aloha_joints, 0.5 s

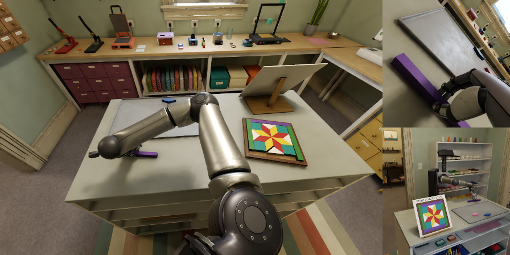R joints 100 45 67 108 59 91 -59, 513 -177 23, 0 0 -100, 59 -81 0, 11, tips 13 28 104, 20 52 105, 6 52 105, -8 34 53. Torso joints 785. Base. Head -50 47. Camera 102 -63 557, 44 -52 -73, -77 -64 0
[1.747, 0.780, 1.171, 1.883, 1.033, 1.582, -1.038, 0.14, 0.013, 0.028, 0.104, 0.020, 0.052, 0.105, 0.006, 0.052, 0.105, -0.008, 0.034, 0.053, 0.785, 0.000, 0.000, 0.000, -0.874, 0.820]

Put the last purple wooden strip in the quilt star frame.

[1.743, 0.845, 1.241, 1.775, 1.242, 1.480, -1.232, 0.00, 0.015, 0.042, 0.099, 0.019, 0.042, 0.103, 0.005, 0.045, 0.102, -0.008, 0.034, 0.050, 0.785, 0.000, 0.000, 0.000, -0.874, 0.820]
